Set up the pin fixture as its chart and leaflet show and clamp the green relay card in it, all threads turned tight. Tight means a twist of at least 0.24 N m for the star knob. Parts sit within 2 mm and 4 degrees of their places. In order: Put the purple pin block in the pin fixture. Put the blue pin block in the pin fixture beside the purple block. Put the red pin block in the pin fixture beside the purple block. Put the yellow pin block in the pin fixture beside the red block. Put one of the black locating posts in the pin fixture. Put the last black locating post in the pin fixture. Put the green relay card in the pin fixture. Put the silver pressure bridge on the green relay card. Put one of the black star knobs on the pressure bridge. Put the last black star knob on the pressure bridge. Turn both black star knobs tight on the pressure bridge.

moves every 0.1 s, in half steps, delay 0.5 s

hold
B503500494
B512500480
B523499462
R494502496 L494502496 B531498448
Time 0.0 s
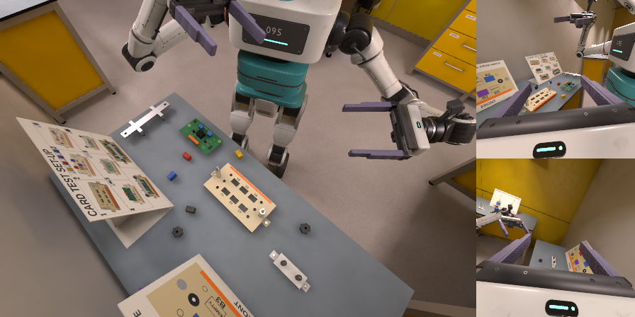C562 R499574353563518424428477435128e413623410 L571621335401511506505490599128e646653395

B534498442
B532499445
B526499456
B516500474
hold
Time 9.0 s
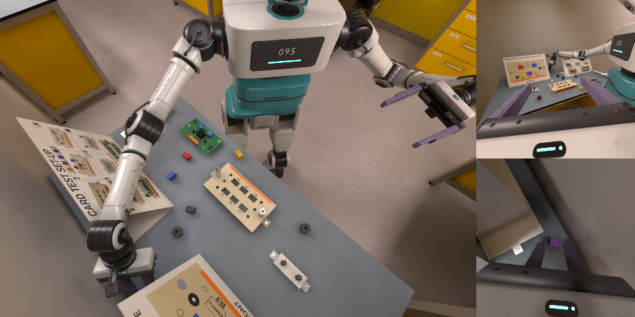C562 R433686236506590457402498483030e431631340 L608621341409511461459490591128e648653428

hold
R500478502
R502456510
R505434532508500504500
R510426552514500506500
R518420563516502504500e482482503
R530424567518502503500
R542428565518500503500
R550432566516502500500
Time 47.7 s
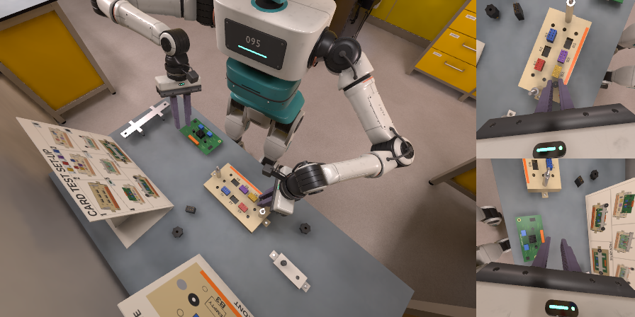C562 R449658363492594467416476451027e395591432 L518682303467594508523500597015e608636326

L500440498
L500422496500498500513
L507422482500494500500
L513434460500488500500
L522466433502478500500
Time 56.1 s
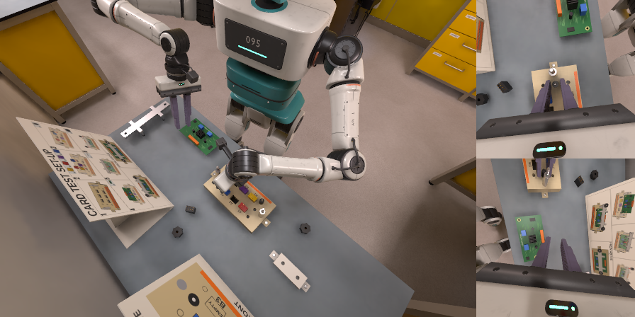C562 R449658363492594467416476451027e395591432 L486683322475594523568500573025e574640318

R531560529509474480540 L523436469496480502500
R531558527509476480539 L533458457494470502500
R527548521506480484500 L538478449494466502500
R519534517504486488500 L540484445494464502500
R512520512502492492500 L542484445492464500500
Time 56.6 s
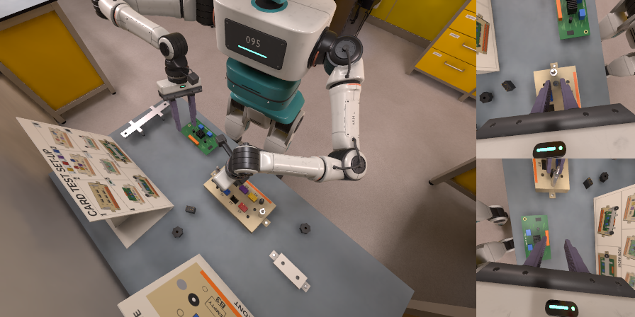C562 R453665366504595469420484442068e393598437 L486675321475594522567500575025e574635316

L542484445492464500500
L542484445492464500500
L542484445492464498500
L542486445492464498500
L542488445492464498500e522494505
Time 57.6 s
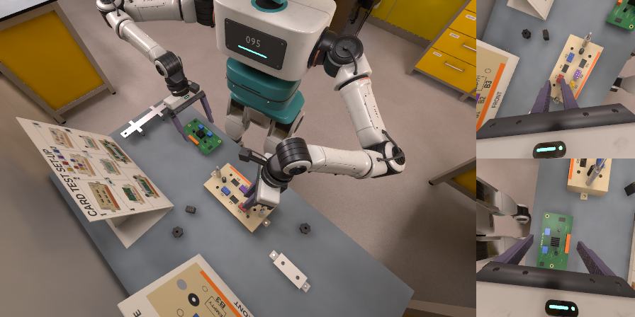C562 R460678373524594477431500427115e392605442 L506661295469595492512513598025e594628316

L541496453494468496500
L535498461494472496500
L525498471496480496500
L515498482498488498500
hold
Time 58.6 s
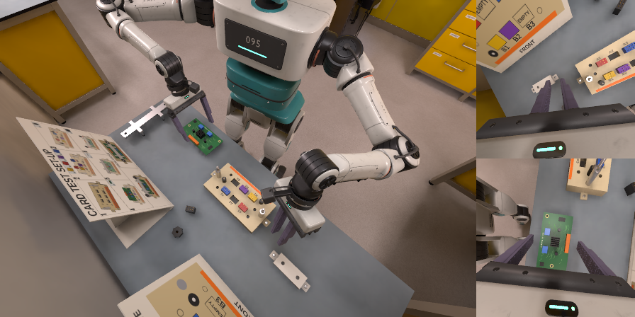C562 R460678373524594477431500427115e392605442 L527658271487594469458524588025e600624317

R502534500
R500538500e502510492
R500534500
R500526500
R502518500
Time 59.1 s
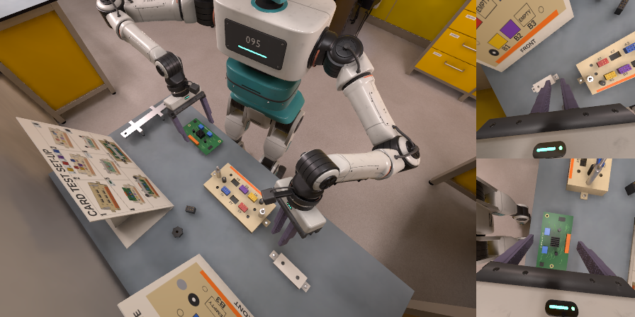C562 R460680373524595478432500427115e392606441 L527658271487594468458524588025e600624317

R500508500
R500502500
hold
R500500500500500500473
hold
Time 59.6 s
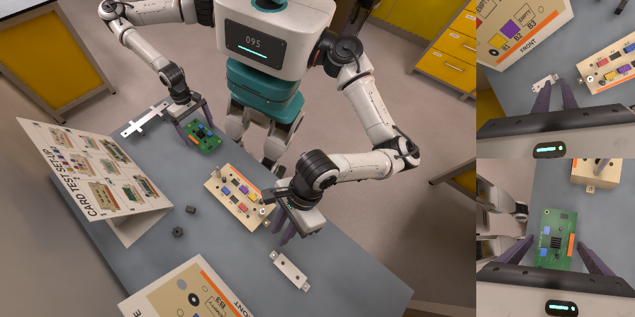C562 R460688373524595478432500427115e392609440 L527658271487594468458524588025e600624317

hold
hold
hold
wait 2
R500500500500500500494
hold
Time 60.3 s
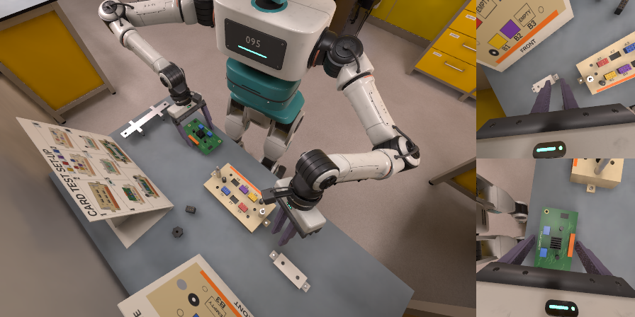C562 R460689373524595478432500427092e392609440 L527658271487594468458524588025e600624317

hold
R502478498
R506456492
R517438473
R529430453
R538430439
R544436433e529462417
R546446425
R549456419
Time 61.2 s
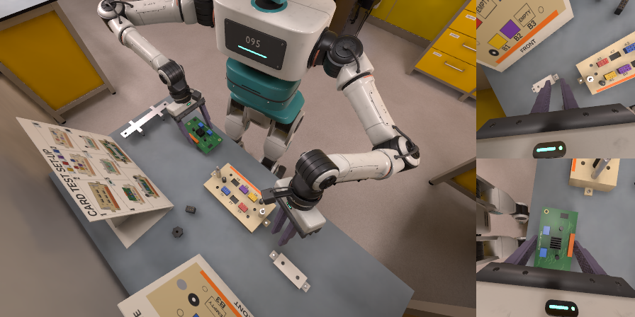C562 R461683371524595478432500427091e393606437 L527658271487594468458524588025e600624317

R553474416
R555488414
R557496412
R555498412
R555500412
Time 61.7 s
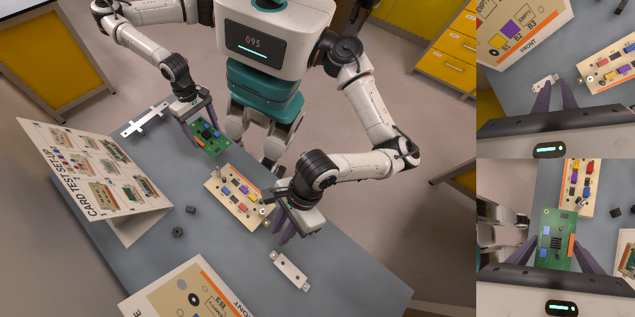C562 R471667355523595479432500427091e399598419 L527658271487594468458524588025e599624317

R553502412
R553506412
R551512418
R534534443
R515558470
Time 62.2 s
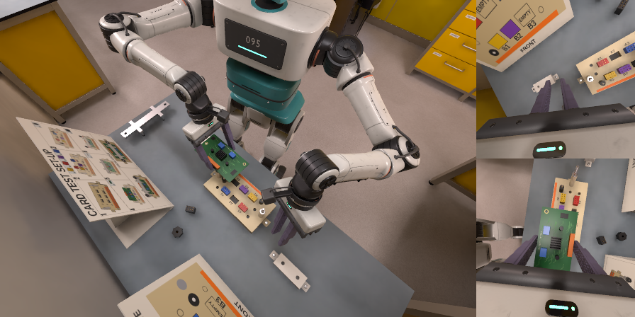C562 R488663329524595479432501427091e418598392 L527658271487594468458524588025e599624317

R502558488
R500542496
R500522500
hold
R498500500
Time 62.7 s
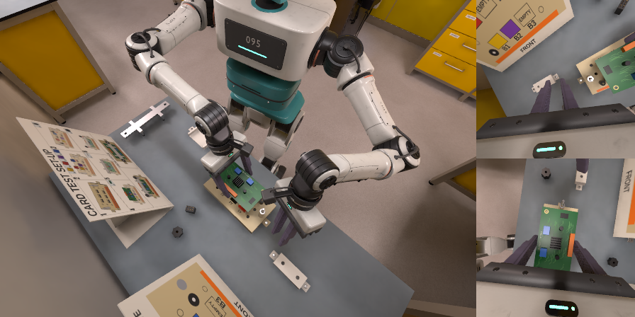C562 R500668310524595479432501427091e435603381 L527658271487594468458524588025e600624317

R498500500
hold
R500506502
R498512502
R498514500
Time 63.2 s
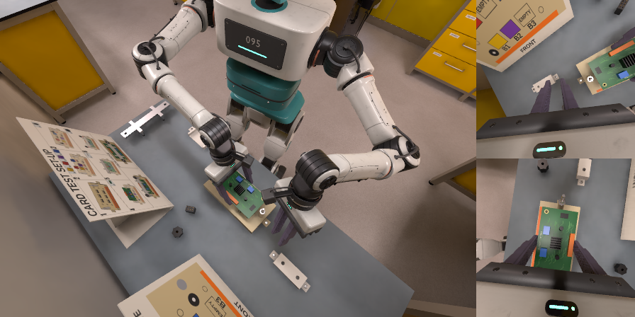C562 R500676309524595478432500427091e435606381 L527658271487594468458524588025e600624317

R500514500
R502514500e502502500
R500514500 Le498502500
R500510500e500500500
hold
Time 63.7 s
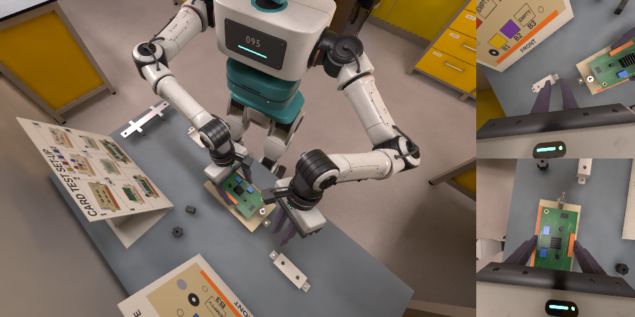C562 R500678309524595478432500427091e435607381 L527658271487594468458524588025e600624317

hold
hold
R500504500500500500510
hold
hold
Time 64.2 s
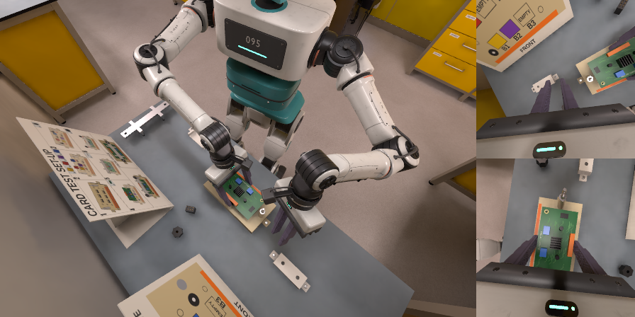C562 R500681309524595478432500427091e435607381 L527658271487594468458524588025e599625317

R500502500
R500496500
R500480500
R496462502500502500460
R482444515500508500460
R461436529500516500460
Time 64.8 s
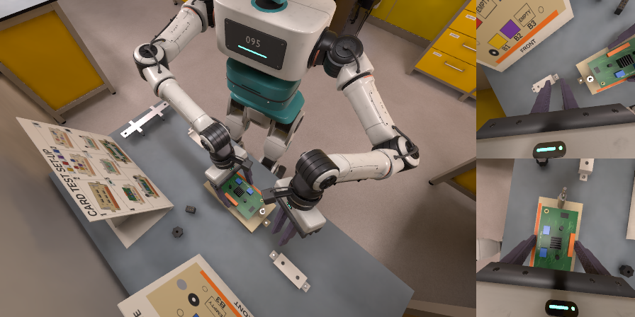C562 R500681309524595478432500427101e435608381 L527658271487594468458524588025e599625317

R439446546500526500500
R426462560500532500466
R420472564500534500500
R418480565502536500500
R416492567502538500500
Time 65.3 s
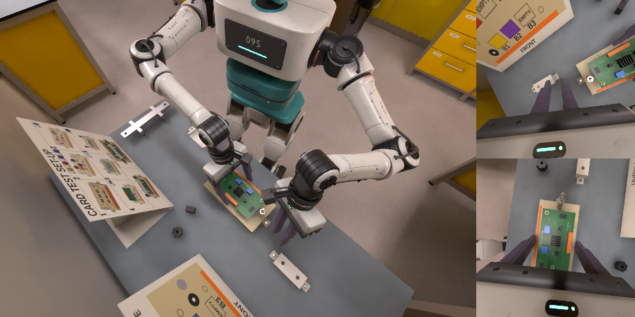C562 R497672312523595477429500430098e430601384 L527658271487594468458524588025e599625317

R416502567502538500500
R416510567502536500500
R414516567502536500500e454494579
R414518567502536500500e457496583
R416516567502536500500
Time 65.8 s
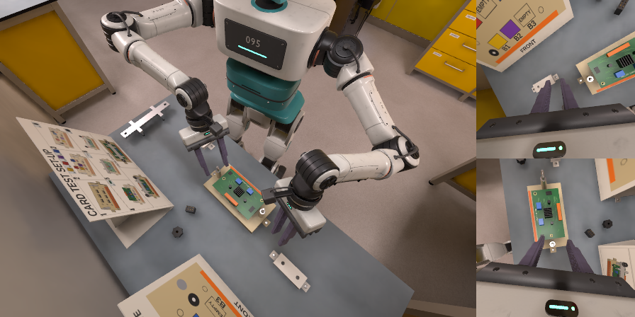C562 R477663328515594470411500455053e410594401 L527658271487594468458524588025e599625317

R416516567502538500500
R416518567502538500500
R418518569502536502500
R418516569502536502500
R416516567502536500500
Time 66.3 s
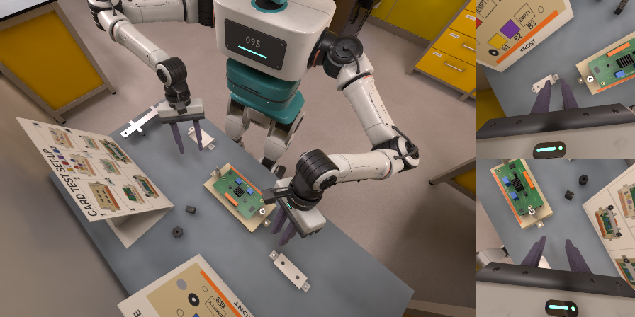C562 R453666346504594466401500489053e397594424 L527658271487594468458524588025e599625317

R416518569502536500500e499514594
R418516569500536500500e507510594
R418514567500536502500
R422516566502536502500
R428516560502532500500
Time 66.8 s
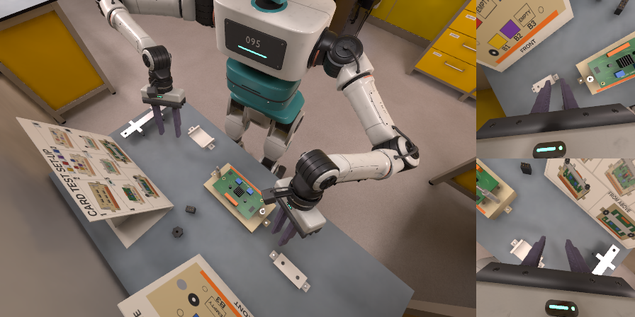C562 R431670365492594467403500524053e392599450 L527658271487594468458524588025e599625317

R442510548500526500500
R459506535500518502500
R477504517502510502500
hold
hold
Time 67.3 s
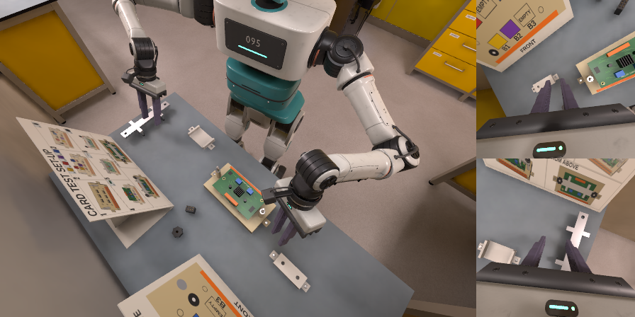C562 R410674382483594471415500552053e394602471 L527658271487594468458524588025e599625317

hold
R502520500
R502540500
R502542500
R502534500
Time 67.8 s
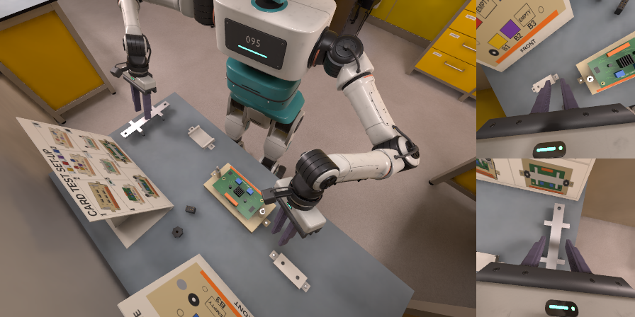C562 R401676390479594475423500564053e397604479 L527658271487594468458524588025e599624317

R502520500
hold
hold
R500498500500500500473
hold
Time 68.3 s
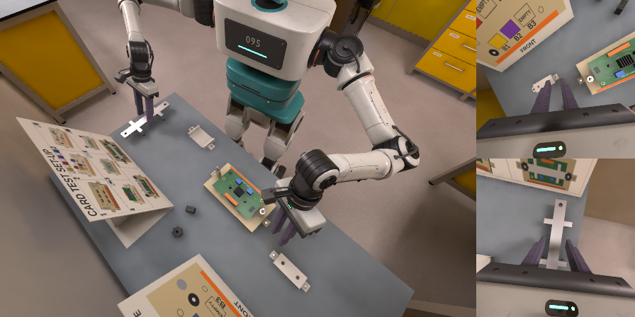C562 R401683390479594475423500564053e397605478 L527658271487594468458524588025e599624317

hold
hold
hold
hold
R500500500500500500494
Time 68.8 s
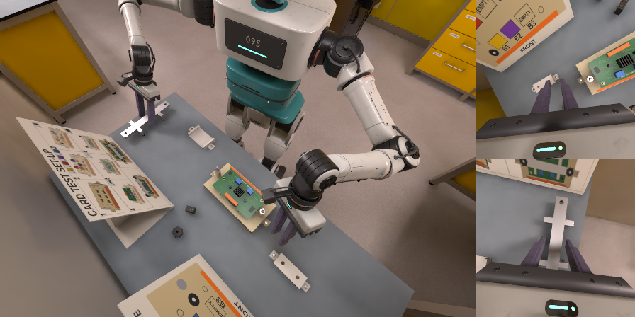C562 R401685390479594475423500564044e396605478 L527658271487594468458524588025e599624317

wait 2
R502480498500498500500
R510458490500494500500
R537450469500484500500
R564452446500474500500e482480443
R576460434500466500500e480472421
R580466432500464500500
R582468433498464500500
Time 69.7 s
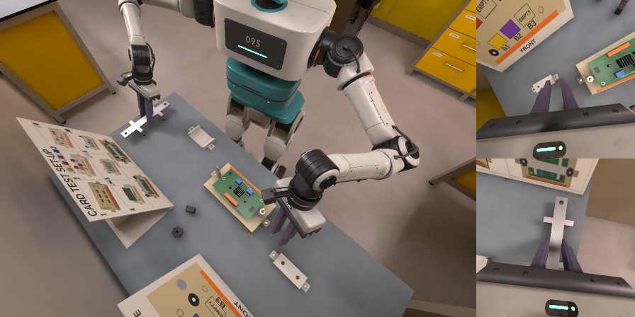C562 R402683390479594475423500564030e397605478 L527658271487594468458524588025e599625317

R582468433498464500500
R582468433498464498500
R582468433498464498500e511474408
R582468433500464500500e515472408
R580468432500464500500e521476411
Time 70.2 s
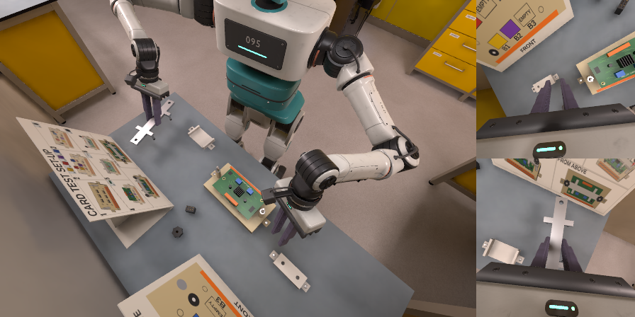C562 R420671374486594470408499540030e392599457 L527658271487594468458524588025e599625317

R582468433498464498500e527478417
R582468435498464498500
R582472435498464500500
R582478433498464500500
R584486433498464500500
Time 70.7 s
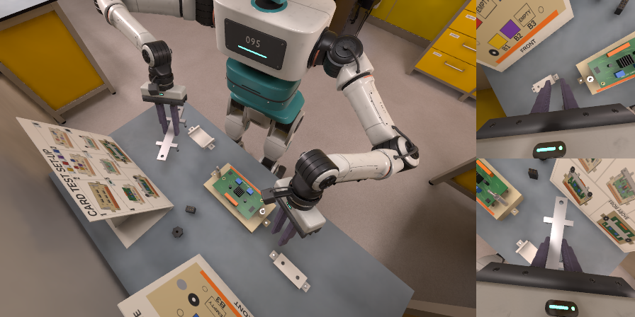C562 R440663357496595468400499510030e394593436 L527658271487594468458524588025e599625317

R584492433498464500500
R584496433498464500500
R584498433498464498500
R584498431498462498500
R582502435498464500500
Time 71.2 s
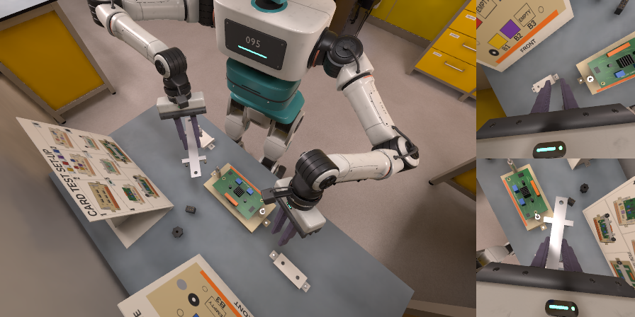C562 R463656339508595469403500475030e403589412 L527658271487594468458524588025e599625317

R572514440498468500500
R560528450498474500500
R537534467496484500500
R516532485496492500500
R502518496
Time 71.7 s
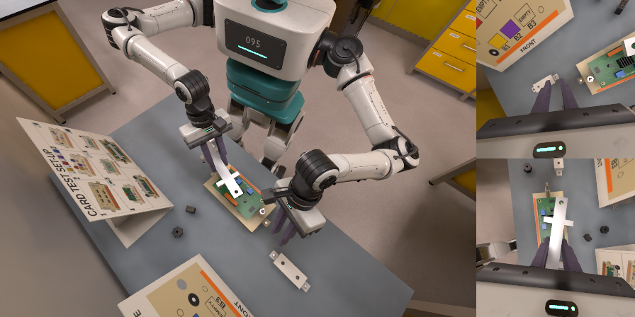C562 R489655318520595475420501440030e425593388 L527658271487594468458524588025e599625317

R498506500
hold
hold
R498506502
R498514502
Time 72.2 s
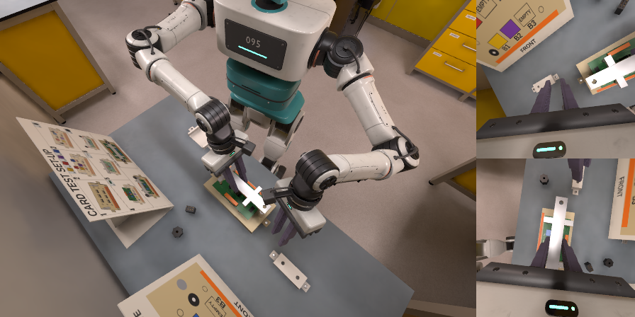C562 R500662309524594477432500427030e434598381 L527658271487594468458524588025e599625317

R498518500
R498518500
R500520500e500502500
R500522500
R500522500
R500522500
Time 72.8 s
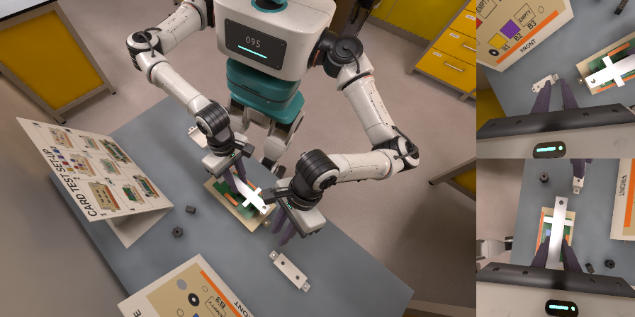C562 R500665309524594477432500427030e434600381 L527658271487594468458524588025e599625317

R500512500
hold
hold
R500504502502500498510
hold
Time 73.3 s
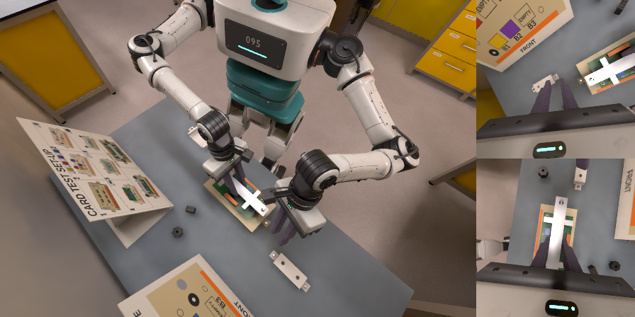C562 R500671309524594477432500427030e434602381 L527658271487594468458524588025e599625317

R500504502500500500500
hold
hold
hold
R500490500 L482504501500498500530
